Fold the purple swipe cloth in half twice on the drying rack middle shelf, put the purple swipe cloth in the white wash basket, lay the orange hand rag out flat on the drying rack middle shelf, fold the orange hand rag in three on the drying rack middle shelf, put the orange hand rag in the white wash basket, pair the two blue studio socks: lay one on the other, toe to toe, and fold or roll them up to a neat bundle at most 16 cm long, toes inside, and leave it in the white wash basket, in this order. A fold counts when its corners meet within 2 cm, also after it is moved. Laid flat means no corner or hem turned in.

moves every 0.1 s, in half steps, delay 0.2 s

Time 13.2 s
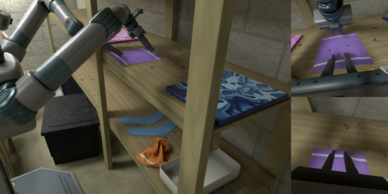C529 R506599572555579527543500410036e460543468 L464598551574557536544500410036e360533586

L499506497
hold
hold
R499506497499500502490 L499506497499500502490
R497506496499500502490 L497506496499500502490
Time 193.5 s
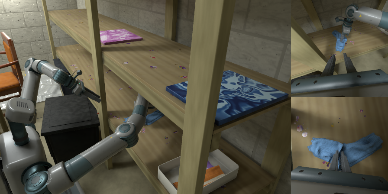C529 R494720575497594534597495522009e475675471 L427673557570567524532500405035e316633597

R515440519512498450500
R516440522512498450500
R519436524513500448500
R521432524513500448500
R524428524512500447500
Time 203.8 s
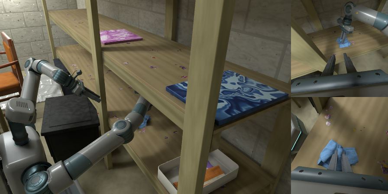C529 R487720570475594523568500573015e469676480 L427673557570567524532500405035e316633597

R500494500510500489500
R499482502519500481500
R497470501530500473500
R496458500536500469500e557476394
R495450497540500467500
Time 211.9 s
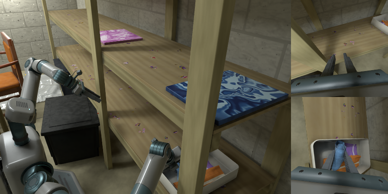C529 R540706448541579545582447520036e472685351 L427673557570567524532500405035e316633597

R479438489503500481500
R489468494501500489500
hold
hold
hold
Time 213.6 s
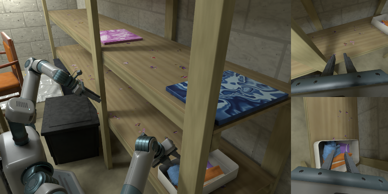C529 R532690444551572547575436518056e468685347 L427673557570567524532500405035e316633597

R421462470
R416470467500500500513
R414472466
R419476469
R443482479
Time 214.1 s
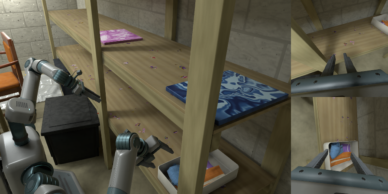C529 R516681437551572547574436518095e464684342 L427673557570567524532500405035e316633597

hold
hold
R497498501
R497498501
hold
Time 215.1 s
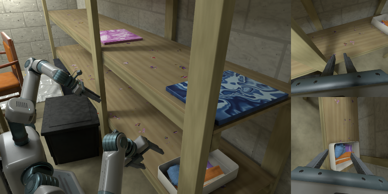C529 R507679434551572547575436518095e461685339 L427673557570567524532500405035e316633597

hold
hold
hold
hold
hold
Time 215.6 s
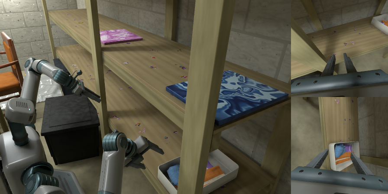C529 R507679434551572547575436518095e461685339 L427673557570567524532500405035e316633597

done
